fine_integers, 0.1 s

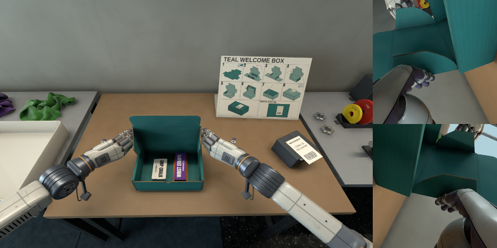R 535 -69 147, 95 6 -30, -4 99 9, 96, tips 15 -12 123, 21 106 124, 2 104 126, -13 107 121, -28 104 102. L 495 295 145, 94 14 -30, -18 98 -10, 96, tips 15 12 123, 21 -106 124, 3 -104 126, -13 -107 122, -27 -102 104. Base. Head 6 48. Camera 128 8 671, 67 7 -74, 10 -99 0
53461,-6929,14654,312,18760,1122,9600,1462,-1198,12306,2104,10559,12426,230,10433,12558,-1253,10688,12121,-2842,10406,10243,49478,29521,14513,-2346,18583,295,9600,1479,1231,12296,2145,-10578,12421,314,-10352,12616,-1257,-10693,12154,-2741,-10190,10355,0,0,0,1034,8389

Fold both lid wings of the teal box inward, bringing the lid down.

52794,-6484,14324,275,18939,1065,9600,1466,-1203,12334,2154,10603,12422,627,12001,12089,-1248,10703,12117,-2802,10387,10296,49027,29077,14222,-2222,18753,399,9600,1484,1235,12319,2137,-10510,12468,717,-12003,12116,-1247,-10633,12156,-2855,-10408,10205,-9,7,2,1040,8389
